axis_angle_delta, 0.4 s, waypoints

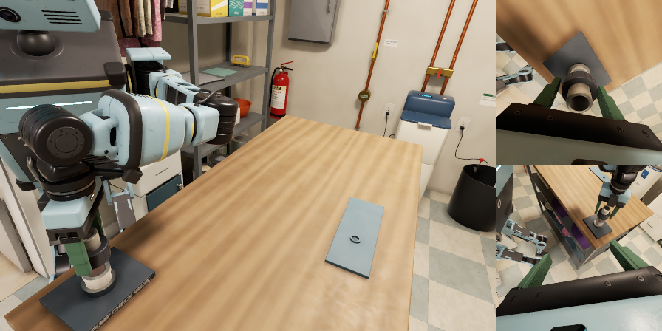R 401 -232 1111, 7 76 -64, 93 18 31, 110. L 539 51 951, 1 0 -100, 97 -26 1, 68. Base. Camera 971 118 1328, -78 40 -49, 43 90 5

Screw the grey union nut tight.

right position: 0.0 0.0 0.0
left position: 0.0 0.0 0.0; rotation: -0.06 -0.11 -0.99 0.5; gripper: 1.8
base: 0.0 0.0 0.0
